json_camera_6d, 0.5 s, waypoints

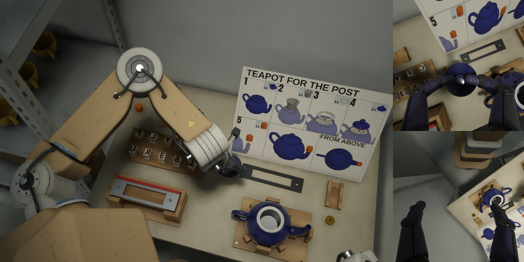R 247 327 756, 4 49 87, -56 -71 42, 126, tips 0 -74 146, 0 74 147. L 93 83 1096, 29 13 95, 80 51 -32, 16, tips 0 19 130, 0 -14 131. Base. Camera 1954, -4 -49 -87
{"right": {"position": [0.247, 0.327, 0.756], "rotation": [-0.830, 0.503, -0.244, -0.557, -0.714, 0.424], "gripper": 0.126, "thumb": [0.000, -0.074, 0.146], "index": [0.000, 0.074, 0.147]}, "left": {"position": [0.093, 0.083, 1.096], "rotation": [0.525, -0.850, -0.042, 0.799, 0.509, -0.320], "gripper": 0.016, "thumb": [0.000, 0.019, 0.130], "index": [0.000, -0.014, 0.131]}, "base": [0.000, 0.000, 0.000]}

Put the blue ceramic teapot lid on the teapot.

{"right": {"position": [0.247, 0.328, 0.756], "rotation": [-0.829, 0.503, -0.243, -0.557, -0.714, 0.423], "gripper": 0.126, "thumb": [0.000, -0.074, 0.146], "index": [0.000, 0.074, 0.147]}, "left": {"position": [0.160, 0.195, 1.020], "rotation": [0.749, -0.641, -0.167, 0.529, 0.730, -0.433], "gripper": 0.001, "thumb": [0.000, 0.016, 0.129], "index": [0.000, -0.008, 0.129]}, "base": [0.000, 0.000, 0.000]}
